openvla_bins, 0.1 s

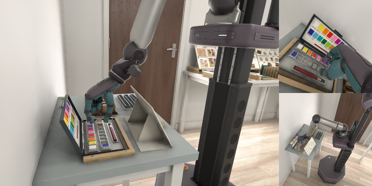R -129 83 561, -6 96 28, -95 3 -30, 15, tips 15 26 124, 15 68 125, 6 43 75, -10 40 66, -21 39 59. Base. Camera 300, 5 -96 -28

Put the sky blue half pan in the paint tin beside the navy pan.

121 126 143 128 127 128 40 128 128 128 128 128 128 128 128 128 128 128 128 128 128 128 128 128 128
